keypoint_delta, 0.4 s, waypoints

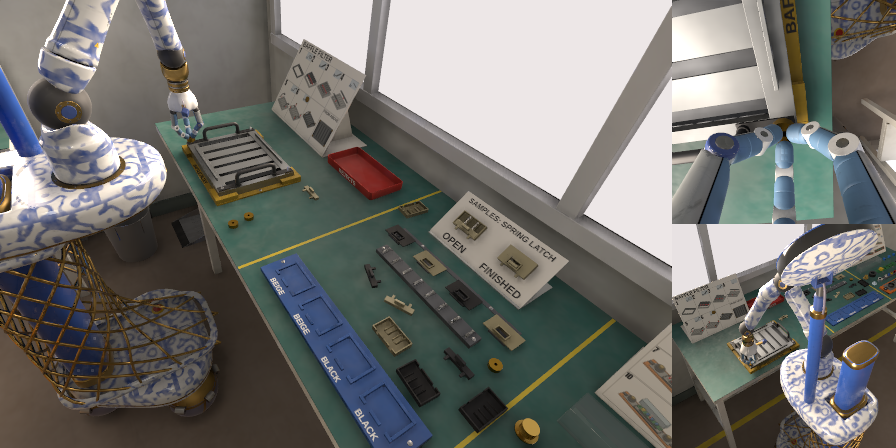R -447 613 1126, 0 100 1, -99 0 12, 7, tips 0 -11 146, 10 6 146, -10 6 146. Base. Camera 677, 4 66 75, 100 -6 0

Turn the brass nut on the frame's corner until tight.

R500506500490501477510500524t500499500i500500500m499499500 B500500500
